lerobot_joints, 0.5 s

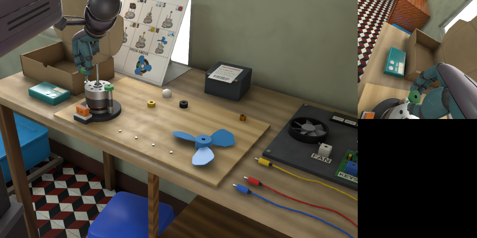R joints 35 77 28 104 -53 -13 -25, 489 39 132, 1 2 -100, 68 74 2, 20, tips 15 27 125, 24 61 126, 6 62 126, -10 43 56, -22 42 51. Torso joints 933. Base. Camera -455 -411 583, 84 16 -51, 20 -98 3
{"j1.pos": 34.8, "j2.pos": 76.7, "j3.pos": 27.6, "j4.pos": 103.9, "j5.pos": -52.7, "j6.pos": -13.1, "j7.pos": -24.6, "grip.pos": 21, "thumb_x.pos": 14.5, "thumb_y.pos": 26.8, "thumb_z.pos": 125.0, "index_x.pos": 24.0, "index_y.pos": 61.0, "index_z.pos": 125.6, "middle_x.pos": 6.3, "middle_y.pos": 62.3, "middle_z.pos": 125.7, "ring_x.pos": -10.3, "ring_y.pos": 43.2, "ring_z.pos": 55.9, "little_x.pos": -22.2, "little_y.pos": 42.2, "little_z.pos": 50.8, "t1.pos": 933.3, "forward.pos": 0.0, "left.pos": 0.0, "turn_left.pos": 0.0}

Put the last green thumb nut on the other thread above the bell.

{"j1.pos": 33.7, "j2.pos": 77.4, "j3.pos": 26.5, "j4.pos": 103.2, "j5.pos": -52.0, "j6.pos": -14.1, "j7.pos": -25.1, "grip.pos": 5, "thumb_x.pos": 15.8, "thumb_y.pos": 40.3, "thumb_z.pos": 121.8, "index_x.pos": 22.8, "index_y.pos": 54.3, "index_z.pos": 123.6, "middle_x.pos": 5.8, "middle_y.pos": 55.1, "middle_z.pos": 122.6, "ring_x.pos": -10.7, "ring_y.pos": 42.6, "ring_z.pos": 55.7, "little_x.pos": -21.8, "little_y.pos": 42.2, "little_z.pos": 50.7, "t1.pos": 933.3, "forward.pos": 0.1, "left.pos": 0.1, "turn_left.pos": 0.0}
